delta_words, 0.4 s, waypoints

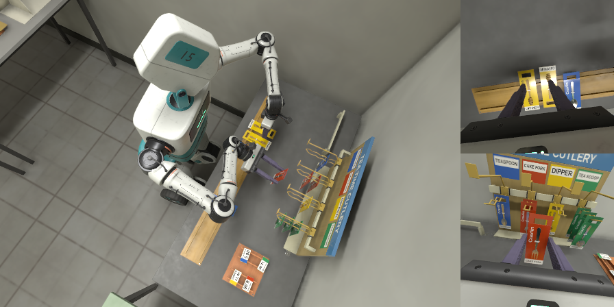R 277 1141 331, 84 34 -44, -46 0 -89, 54. L 256 1223 592, 6 100 -3, -46 0 -89, 60. Base. Camera 1311, 5 93 35, 100 -5 0

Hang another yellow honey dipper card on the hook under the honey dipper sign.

R right 43 up 5 away 23 tipnear 5 tipright 10 close 3 L left 16 down 15 away 45 tipaway 6 tipleft 10 B500500500
